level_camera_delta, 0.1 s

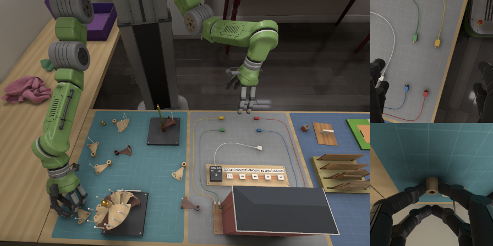R -419 705 96, 2 79 -62, 100 0 4, 12, tips 18 -13 147, 18 15 146, -18 6 145, -18 -6 145. L 202 595 499, -14 98 -15, -16 13 98, 126, tips 18 74 147, 18 -74 147, -18 -74 147, -18 74 147. Base. Camera 734, -2 84 54, 100 3 0

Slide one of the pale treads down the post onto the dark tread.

R500499501500500500488t500509497i500488495m500489495r500511495 L500500500 B500500500
